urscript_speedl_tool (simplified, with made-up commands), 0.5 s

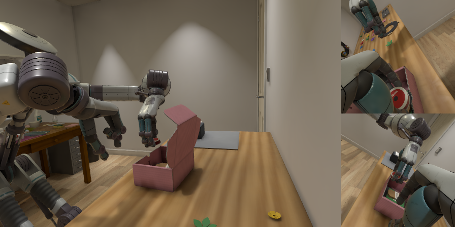R -175 172 562, 13 96 23, 43 -26 87, 21, tips 21 29 154, 23 87 155, 9 55 93. L -86 222 786, 7 100 -1, 23 -1 97, 48, tips 22 -23 153, 30 -90 154, 6 -92 154. Base. Camera 351, -1 16 99, 100 6 0

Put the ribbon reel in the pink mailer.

right: speedl(in_tool([0.000, 0.000, 0.000, 0.00, 0.00, 0.00]), a=5)
right: rq_move(210)
right: set_thumb([0.000, 0.000, 0.000])
right: set_index([0.000, 0.000, 0.000])
right: set_middle([0.000, 0.000, 0.000])
left: speedl(in_tool([0.000, -0.009, 0.000, 0.02, -0.01, 0.03]), a=5)
left: rq_move(182)
left: set_thumb([0.000, 0.000, 0.000])
left: set_index([0.000, 0.000, 0.000])
left: set_middle([0.000, 0.000, 0.000])
set_base([0.000, 0.000, 0.000])
